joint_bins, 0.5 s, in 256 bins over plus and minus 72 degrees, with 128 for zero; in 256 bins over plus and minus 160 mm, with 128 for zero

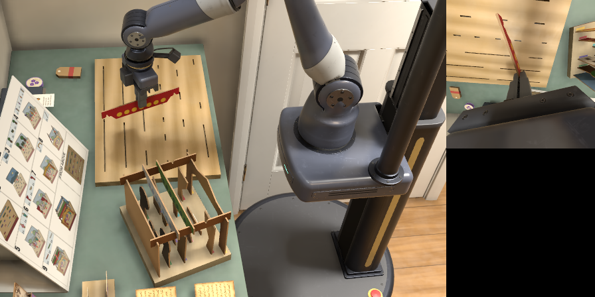R joints 7 36 80 0 64 -28, 535 -60 169, 0 0 -100, -36 93 0, 2. Torso joints 498. Base. Camera 561 1105 1283, -14 -66 -74, -99 14 6

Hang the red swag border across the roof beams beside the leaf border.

104 117 135 128 132 220 0 128 128 128 128
